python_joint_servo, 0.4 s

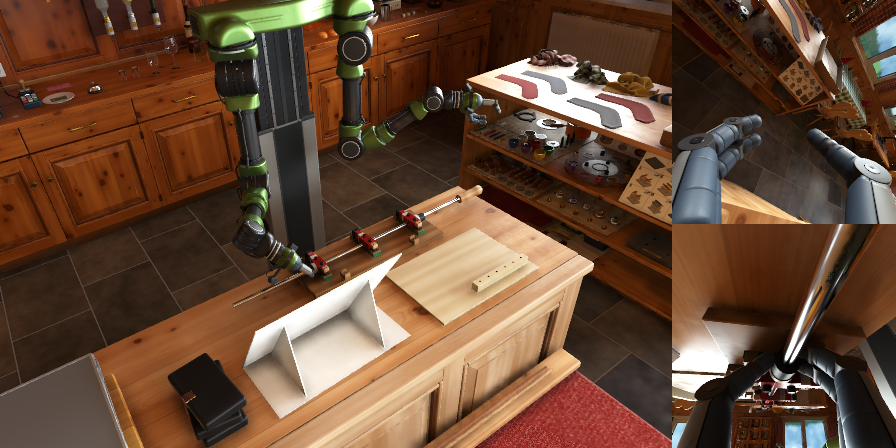R joints 30 -3 105 52 -87 153, 443 -255 915, -9 57 -81, -97 -24 -6, 17, tips 0 -17 145, 12 14 145, -12 20 146. L joints 51 -10 136 1 -38 149, 355 623 1143, 23 78 -58, 72 26 64, 49, tips 0 34 145, 12 -32 146, -12 -32 146. Torso joints 690. Base. Camera 1543 -829 1967, -69 43 -58, 57 82 -6
right.servo_j([0.519, -0.050, 1.840, 0.909, -1.515, 2.677])
right.gripper.move(0.017)
right.move_thumb(0.000, -0.017, 0.145)
right.move_index(0.012, 0.014, 0.145)
right.move_middle(-0.012, 0.020, 0.146)
left.servo_j([0.888, -0.175, 2.377, 0.023, -0.664, 2.603])
left.gripper.move(0.049)
left.move_thumb(0.000, 0.034, 0.145)
left.move_index(0.012, -0.032, 0.146)
left.move_middle(-0.012, -0.032, 0.146)
torso.move(0.690)
base.move(0.000, 0.000, 0.000)

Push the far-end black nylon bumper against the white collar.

right.servo_j([0.516, -0.051, 1.842, 0.909, -1.514, 2.679])
right.gripper.move(0.022)
right.move_thumb(0.000, -0.021, 0.145)
right.move_index(0.012, 0.017, 0.145)
right.move_middle(-0.012, 0.023, 0.147)
